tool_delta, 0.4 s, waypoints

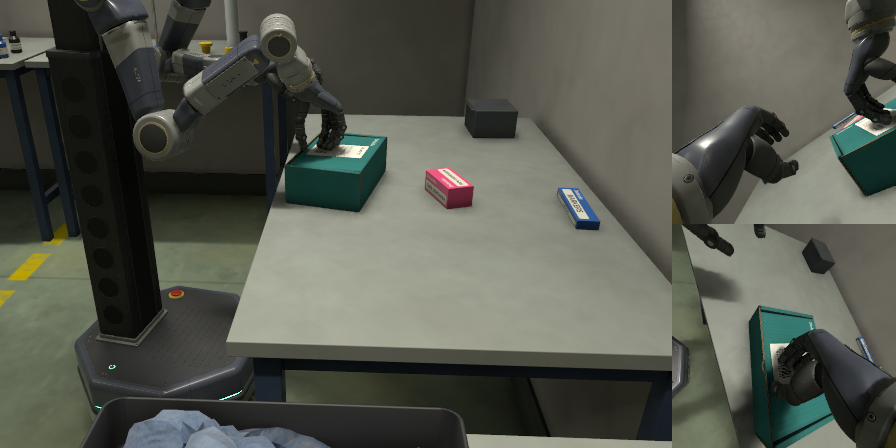R -44 405 1217, -10 99 -8, 78 13 62, 30, tips 15 24 124, 21 69 125, 4 69 125, -13 70 121, -28 72 109. L -61 345 1413, 78 58 -24, -55 82 17, 40, tips 15 -19 125, 21 -74 125, 4 -74 125, -13 -75 122, -28 -77 109. Base. Camera 1299, 0 44 90, 100 -1 0

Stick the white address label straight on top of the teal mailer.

R498498492501500500501t500500500i500502501m501501501r500501500l500500500 L501499501500500500501t500500500i500500500m500500500r500500500l500500500 B500500500
